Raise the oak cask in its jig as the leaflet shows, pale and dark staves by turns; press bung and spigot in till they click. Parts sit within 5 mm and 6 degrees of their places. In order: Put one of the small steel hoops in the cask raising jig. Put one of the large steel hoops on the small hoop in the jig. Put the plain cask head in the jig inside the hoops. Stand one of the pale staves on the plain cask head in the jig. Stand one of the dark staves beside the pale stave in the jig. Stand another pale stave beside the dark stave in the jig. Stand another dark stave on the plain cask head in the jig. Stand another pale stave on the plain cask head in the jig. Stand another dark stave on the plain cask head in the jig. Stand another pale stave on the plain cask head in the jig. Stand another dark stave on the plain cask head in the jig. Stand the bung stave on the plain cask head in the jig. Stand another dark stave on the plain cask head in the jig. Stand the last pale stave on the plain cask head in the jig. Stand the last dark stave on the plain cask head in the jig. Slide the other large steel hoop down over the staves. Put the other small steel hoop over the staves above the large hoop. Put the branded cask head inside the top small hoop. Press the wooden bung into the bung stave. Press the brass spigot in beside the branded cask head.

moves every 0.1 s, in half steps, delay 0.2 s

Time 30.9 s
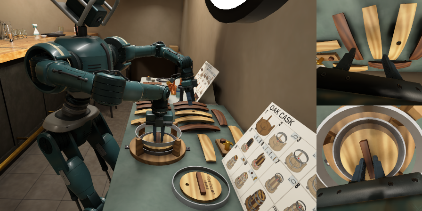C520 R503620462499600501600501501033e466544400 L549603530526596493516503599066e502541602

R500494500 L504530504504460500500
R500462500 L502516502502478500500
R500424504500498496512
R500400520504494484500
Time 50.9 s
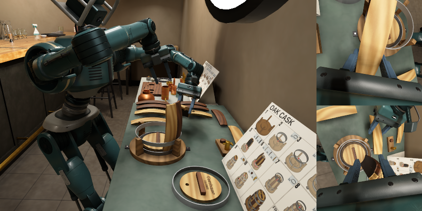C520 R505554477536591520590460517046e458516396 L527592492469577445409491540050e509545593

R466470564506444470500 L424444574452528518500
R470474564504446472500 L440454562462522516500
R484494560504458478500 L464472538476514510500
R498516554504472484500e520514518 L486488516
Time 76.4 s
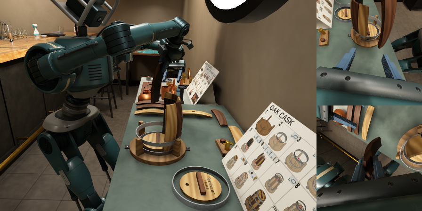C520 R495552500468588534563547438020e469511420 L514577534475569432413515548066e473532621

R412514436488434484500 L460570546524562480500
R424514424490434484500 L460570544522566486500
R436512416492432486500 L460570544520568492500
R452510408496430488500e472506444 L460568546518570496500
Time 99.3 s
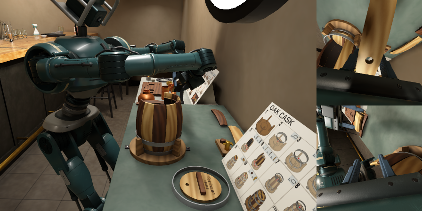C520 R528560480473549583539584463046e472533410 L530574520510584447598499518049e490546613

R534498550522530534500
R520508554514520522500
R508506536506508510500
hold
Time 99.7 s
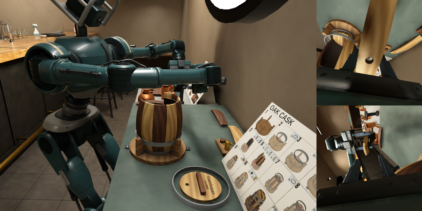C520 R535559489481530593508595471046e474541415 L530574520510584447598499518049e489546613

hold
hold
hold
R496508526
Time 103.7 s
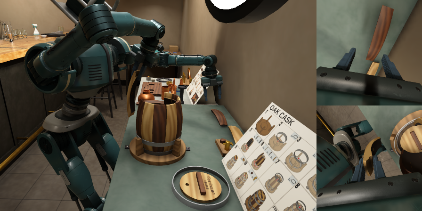C520 R474557478469595510591533473020e456500406 L587604550519598496598481503066e511556589

R512500438498460494500 L512508502
R508500466498478498500
R502500490 L500500500
hold
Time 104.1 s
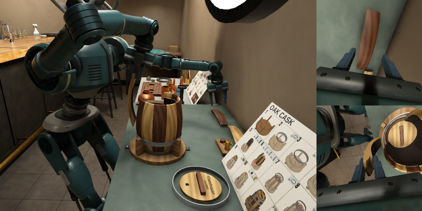C520 R476557465474596500596526500020e453502399 L591607551522598500598478502066e512557586

hold
R522514496500498500500 L502522494
R540534490502498500500 L504546488
R534554492 L506556486
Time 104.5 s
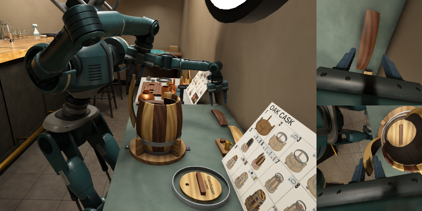C520 R478558464474597499597526501020e454503400 L591608551522598500597478502066e512557585

R518564496 L506552488498502500500e506512484
R506562498 L504544492
R504556500 L506538496500500500500
R506544498 L506536498
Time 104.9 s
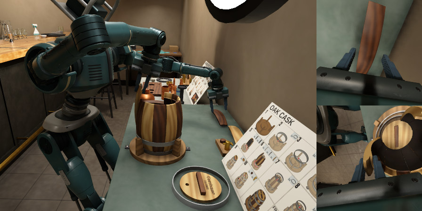C520 R483570463473596500596527501020e458510399 L592619549522598499598478501066e513561582

R504532498e504508500 L506530500
R500520498 L504520500
R500510500500500498516 L502510500500500500460
R500506500 L500504500500500500460
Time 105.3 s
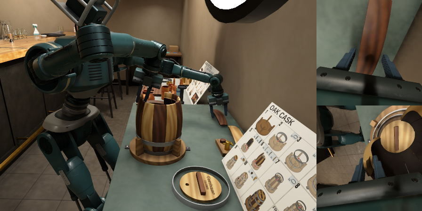C520 R483579462473596500596527502020e459513399 L594626548522598500598478501066e514563579

L500504500500500500460
L502502500500500500460
L500500500500500500490
L500500500500500500490
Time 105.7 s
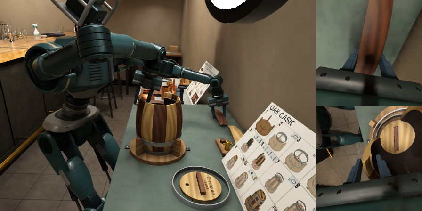C520 R483580462474597500597526502036e459513399 L594627548521598500598479501049e514564578

R502492500 L500494500500500500490
R510460500 L500462500
R522426502500504500510 L492424496496502500500
R532422518504524500500 L464406484480504502500
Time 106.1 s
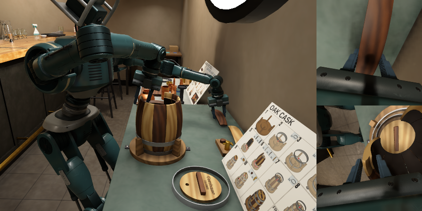C520 R484576462474597500597526501036e459512399 L594624548521598500598479501048e514563579

R540438534508546498500 L436412470466506506500
R546454542510558498500 L414424460456510508500
R546464546512564496500e498480514 L400432451448512508500
R546468546514568496500e496478512 L392436449444512508500
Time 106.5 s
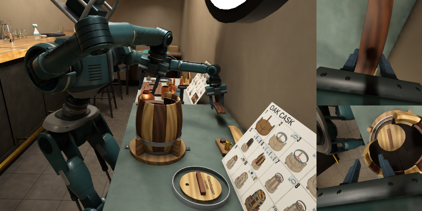C520 R492563467476597510594526479046e459507403 L584607543520596482598480501048e507558594

R548468546514568496500e496480514 L390434449442512510500
R548470546514566500500e500484516 L392434451444512510500e434464566
R548468546518566504500e502486516 L392432451444512508500
R548468546520566510500 L392428451442512508500
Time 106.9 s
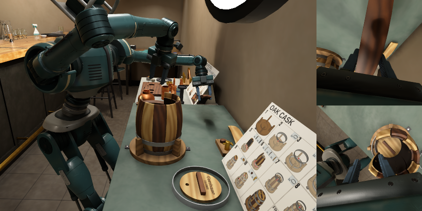C520 R503555479490594531569529434046e458503406 L558591531510579439599486499048e492553610

R546468546522564514500 L396432455444512508500
R546466546526562514500 L412440464452510508500
R546466546528560516500 L432452472462508506500
R548470546528560518500 L464474484478504504500
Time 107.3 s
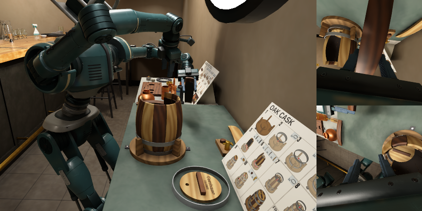C520 R514547490501587549527547416046e459501410 L535576522501549413599490495048e479541619

R550478550526558516500 L490492496
R540500552520544512500
R528518548514528508500
R516518528506514504500
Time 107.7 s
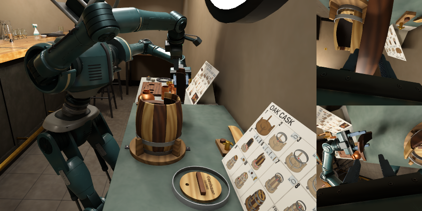C520 R523543499513578561490562422046e461500415 L531573519498540409599491494048e477539620

hold
hold
hold
hold
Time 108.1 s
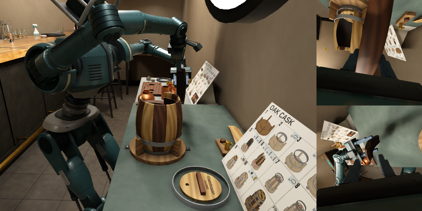C520 R526546504516576563481565426046e463501417 L531573520498540409599491494048e477539620

hold
R506518516
R512536532500502502500
R512538534
R508532526
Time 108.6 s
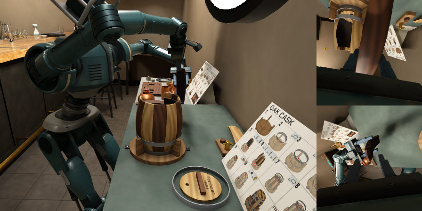C520 R526548507516576563481565426046e465502420 L531573519498541409599491494048e477539620

R506528520
R506524518500500500460
R504514512500500500460e504500512
R500504504500500500460
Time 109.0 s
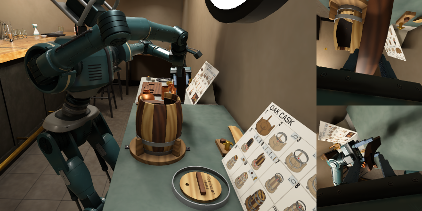C520 R528555512516576562480564426045e468505424 L531573519498541409599491494048e477539620

hold
R500500500
hold
L500500500500500500518
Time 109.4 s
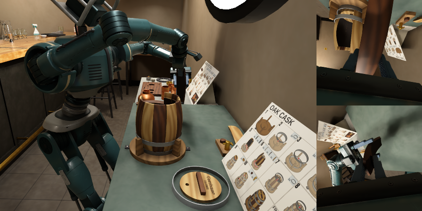C520 R528556513516577562480564426020e468505425 L531573520498541409599491494048e477539620

hold
hold
hold
L500498506
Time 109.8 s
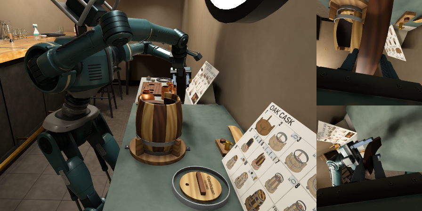C520 R528556513516577562480564426020e468505425 L531573520498541409599491494064e477539620

L500484536
R492498498500496498500 L502470568
R456498496492480498500 L502464578
R418498492484464500500 L502468568
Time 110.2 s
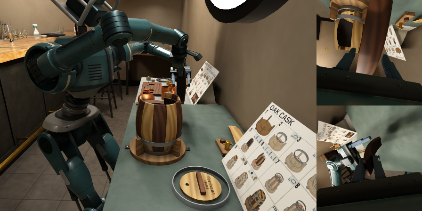C520 R528556513516577562481564426020e468505425 L531570527498541409599491494066e473534621

R390498485480450500500 L500482538500502500500e482490504
R378498475478440498500 L500494512e496506502
R380500461476436496500
R392498447474438494500
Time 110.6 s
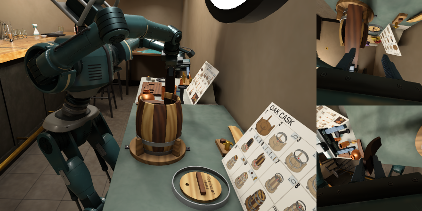C520 R509556511499584555505555416020e464501420 L531565537498541409599490493066e467530623

R408500434476436492500
R428502424480434492500
R450502414484434492500e480502462
R466502408486436492500
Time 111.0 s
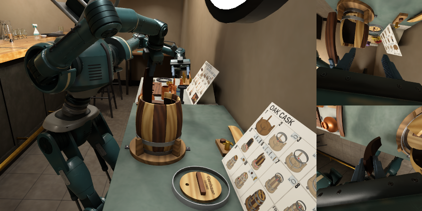C520 R487556498483593533548538421020e459498413 L531565537498541409599490493066e468530623

R480502416490444492500
R490502436492456494500
R496502464496474498500
R498502488498492500500
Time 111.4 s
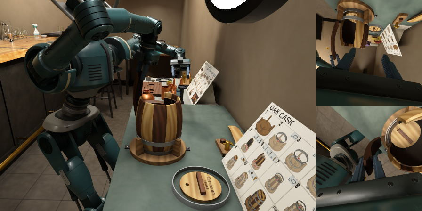C520 R481557480478596516580527447020e456500405 L531565537498541409599491493066e468530623

hold
hold
R518514488 L488510526e480502506
R532532478 L474518552e458504512
